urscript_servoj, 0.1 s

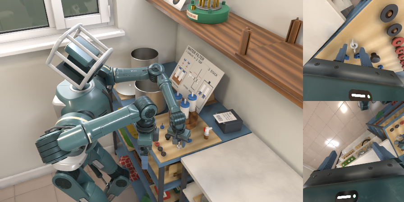R joints -5 127 29 106 -48 97 -149, 347 -333 350, 0 0 -100, 0 100 0, 110. L joints 96 10 -112 82 -90 79 -44, 495 43 38, 9 19 -98, -90 44 0, 39. Torso joints 380. Base. Camera 407 -1049 1108, -5 81 -59, 100 6 0
servoj([-0.0914, 2.2103, 0.5118, 1.8584, -0.8446, 1.7013, -2.6033]) # right
rq_move(0) # right
servoj([1.6704, 0.1674, -1.9481, 1.4297, -1.5724, 1.3821, -0.7660]) # left
rq_move(166) # left
set_torso([0.380])
set_base([0.000, 0.000, 0.0000])

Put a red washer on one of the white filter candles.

servoj([-0.0924, 2.2100, 0.5113, 1.8596, -0.8455, 1.6996, -2.6029]) # right
servoj([1.7326, 0.1810, -1.9137, 1.4468, -1.5250, 1.4344, -0.7819]) # left
set_base([0.000, 0.000, -0.0001])
